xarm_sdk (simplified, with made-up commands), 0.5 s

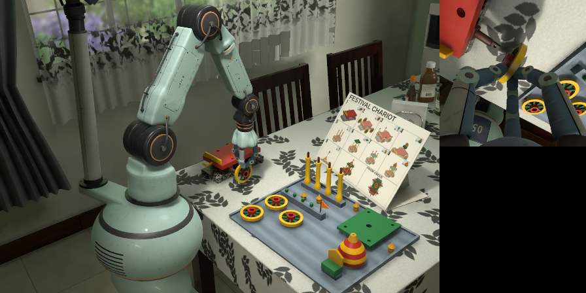R 369 -68 105, 0 6 -100, -20 -98 -6, 6, tips 0 -18 147, 6 5 145, -7 4 146. Base. Camera -853 -871 961, 71 53 -47, 57 -82 -6
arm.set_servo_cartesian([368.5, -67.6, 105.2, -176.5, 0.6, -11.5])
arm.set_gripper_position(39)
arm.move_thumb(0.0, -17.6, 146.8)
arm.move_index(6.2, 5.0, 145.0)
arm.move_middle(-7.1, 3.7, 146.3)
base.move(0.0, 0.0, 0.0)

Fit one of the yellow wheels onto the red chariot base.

arm.set_servo_cartesian([370.2, -67.1, 98.0, -176.2, 0.4, -12.1])
arm.set_gripper_position(0)
arm.move_thumb(0.0, -10.6, 144.0)
arm.move_index(2.2, 0.0, 143.0)
arm.move_middle(-5.2, 0.7, 145.3)
